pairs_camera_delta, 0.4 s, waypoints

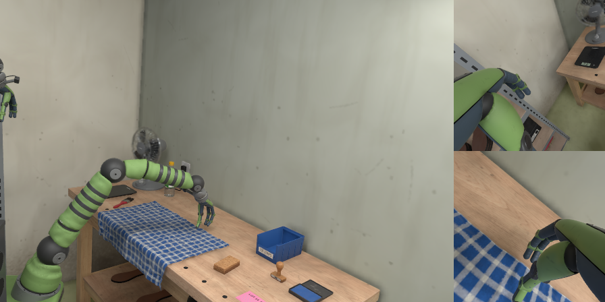R -121 360 1863, -14 98 16, 60 -4 80, 56, tips 15 5 146, 23 76 144, 6 76 144. L -962 -149 1665, -10 97 21, 19 23 -95, 118, tips 15 27 141, 23 -110 144, 6 -110 144. Camera 816, 10 -97 -21

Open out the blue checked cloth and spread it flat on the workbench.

R: position x=-86 y=-16 z=+78 grip=+1 thumb thumb_x=+0 thumb_y=-1 thumb_z=+0 index index_x=+0 index_y=+0 index_z=+0 middle middle_x=+0 middle_y=+0 middle_z=+0 | L: position x=+0 y=+0 z=+0 rotation rx=+0.0 ry=+0.0 rz=-0.1
